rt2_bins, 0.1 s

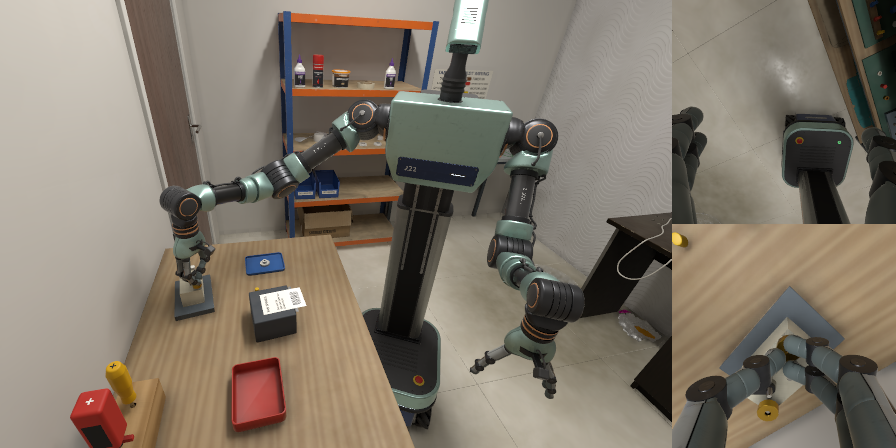R 511 -591 106, 0 0 -100, 99 -12 0, 0, tips 0 -7 144, 12 8 147, -12 6 145. L 551 229 85, 0 0 -100, 0 -100 0, 126, tips 0 75 145, 12 -74 147, -12 -74 147. Base. Camera 1087 -51 724, -83 -21 -52, -28 96 5

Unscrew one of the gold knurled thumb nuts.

0 128 128 128 128 128 108 255 128 128 128 128 128 128 128 128 128 128 128 128 128 128 128 0 128 128 128 128 128 128 128 128 128 128 128 128
